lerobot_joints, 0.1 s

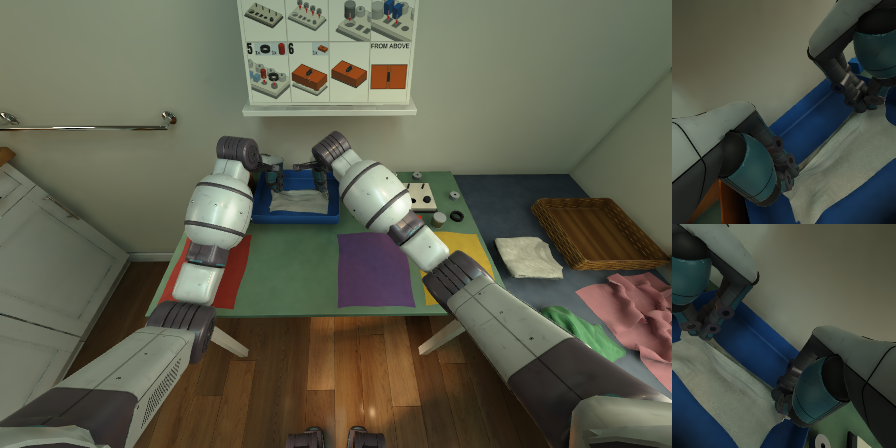R joints 61 9 -43 82 17 -76 30, 822 55 83, -1 0 -100, 98 21 -1, 0, tips 20 49 152, 31 58 153, 6 59 154. L joints 48 15 -11 89 21 -78 -1, 821 214 83, -1 0 -100, -98 21 1, 0, tips 21 -47 151, 34 -54 152, 5 -59 154. Torso joints 510. Base. Head 0 52. Camera 170 0 694, 61 0 -79, 0 -100 0
{"right_j1.pos": 60.8, "right_j2.pos": 9.4, "right_j3.pos": -43.3, "right_j4.pos": 81.8, "right_j5.pos": 17.0, "right_j6.pos": -75.6, "right_j7.pos": 30.0, "right_grip.pos": 0, "right_thumb_x.pos": 19.7, "right_thumb_y.pos": 48.7, "right_thumb_z.pos": 152.0, "right_index_x.pos": 30.9, "right_index_y.pos": 57.6, "right_index_z.pos": 153.3, "right_middle_x.pos": 5.9, "right_middle_y.pos": 58.5, "right_middle_z.pos": 153.8, "left_j1.pos": 48.0, "left_j2.pos": 14.8, "left_j3.pos": -10.9, "left_j4.pos": 88.7, "left_j5.pos": 20.6, "left_j6.pos": -78.2, "left_j7.pos": -0.8, "left_grip.pos": 0, "left_thumb_x.pos": 21.4, "left_thumb_y.pos": -47.1, "left_thumb_z.pos": 151.3, "left_index_x.pos": 34.4, "left_index_y.pos": -54.2, "left_index_z.pos": 152.1, "left_middle_x.pos": 5.3, "left_middle_y.pos": -59.4, "left_middle_z.pos": 153.8, "t1.pos": 510.0, "forward.pos": 0.0, "left.pos": 0.0, "turn_left.pos": 0.0, "pan.pos": -0.1, "tilt.pos": 52.1}

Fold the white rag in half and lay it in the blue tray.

{"right_j1.pos": 61.5, "right_j2.pos": 8.4, "right_j3.pos": -43.3, "right_j4.pos": 76.9, "right_j5.pos": 16.8, "right_j6.pos": -71.7, "right_j7.pos": 28.9, "right_grip.pos": 0, "right_thumb_x.pos": 24.1, "right_thumb_y.pos": 71.1, "right_thumb_z.pos": 142.9, "right_index_x.pos": 29.0, "right_index_y.pos": 42.8, "right_index_z.pos": 146.0, "right_middle_x.pos": 6.8, "right_middle_y.pos": 51.6, "right_middle_z.pos": 149.9, "left_j1.pos": 49.4, "left_j2.pos": 14.1, "left_j3.pos": -11.4, "left_j4.pos": 83.8, "left_j5.pos": 20.2, "left_j6.pos": -74.5, "left_j7.pos": -1.9, "left_grip.pos": 0, "left_thumb_x.pos": 24.4, "left_thumb_y.pos": -65.6, "left_thumb_z.pos": 144.1, "left_index_x.pos": 29.0, "left_index_y.pos": -45.0, "left_index_z.pos": 148.0, "left_middle_x.pos": 6.5, "left_middle_y.pos": -51.8, "left_middle_z.pos": 149.7, "t1.pos": 509.9, "forward.pos": -0.1, "left.pos": 0.0, "turn_left.pos": 0.0, "pan.pos": -0.1, "tilt.pos": 52.0}
